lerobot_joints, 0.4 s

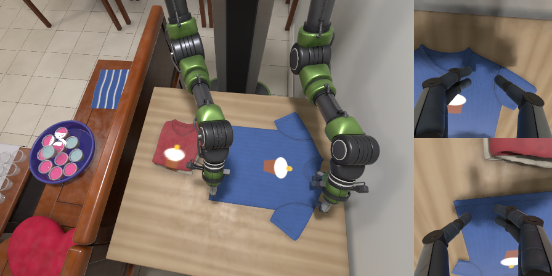R joints -27 22 81 -17 -66 -154, 614 17 817, 0 0 -100, -100 -4 0, 40, tips 0 -29 145, 12 28 146, -12 28 146. L joints 16 14 93 10 -68 165, 599 349 818, 0 0 -100, 100 2 0, 40, tips 0 29 145, 12 -28 146, -12 -28 146. Torso joints 595. Camera 754 80 1559, -35 -15 -92, -20 98 -9
{"right_j1.pos": -26.9, "right_j2.pos": 22.0, "right_j3.pos": 80.8, "right_j4.pos": -16.7, "right_j5.pos": -66.2, "right_j6.pos": -153.9, "right_grip.pos": 32, "right_thumb_x.pos": 0.0, "right_thumb_y.pos": -29.0, "right_thumb_z.pos": 145.3, "right_index_x.pos": 11.5, "right_index_y.pos": 27.7, "right_index_z.pos": 146.2, "right_middle_x.pos": -11.5, "right_middle_y.pos": 28.0, "right_middle_z.pos": 146.1, "left_j1.pos": 15.7, "left_j2.pos": 13.5, "left_j3.pos": 93.1, "left_j4.pos": 9.8, "left_j5.pos": -67.8, "left_j6.pos": 165.0, "left_grip.pos": 32, "left_thumb_x.pos": 0.0, "left_thumb_y.pos": 29.2, "left_thumb_z.pos": 144.9, "left_index_x.pos": 11.5, "left_index_y.pos": -27.8, "left_index_z.pos": 146.2, "left_middle_x.pos": -11.5, "left_middle_y.pos": -27.8, "left_middle_z.pos": 146.2, "t1.pos": 595.0}

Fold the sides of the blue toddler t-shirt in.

{"right_j1.pos": -27.1, "right_j2.pos": 21.6, "right_j3.pos": 75.3, "right_j4.pos": -17.8, "right_j5.pos": -60.5, "right_j6.pos": -151.7, "right_grip.pos": 32, "right_thumb_x.pos": 0.0, "right_thumb_y.pos": -29.4, "right_thumb_z.pos": 145.0, "right_index_x.pos": 11.5, "right_index_y.pos": 28.0, "right_index_z.pos": 146.3, "right_middle_x.pos": -11.5, "right_middle_y.pos": 28.3, "right_middle_z.pos": 146.2, "left_j1.pos": 15.6, "left_j2.pos": 12.6, "left_j3.pos": 88.4, "left_j4.pos": 9.7, "left_j5.pos": -62.1, "left_j6.pos": 164.7, "left_grip.pos": 31, "left_thumb_x.pos": 0.0, "left_thumb_y.pos": 29.2, "left_thumb_z.pos": 144.9, "left_index_x.pos": 11.5, "left_index_y.pos": -28.0, "left_index_z.pos": 145.9, "left_middle_x.pos": -11.5, "left_middle_y.pos": -28.0, "left_middle_z.pos": 145.9, "t1.pos": 595.0}
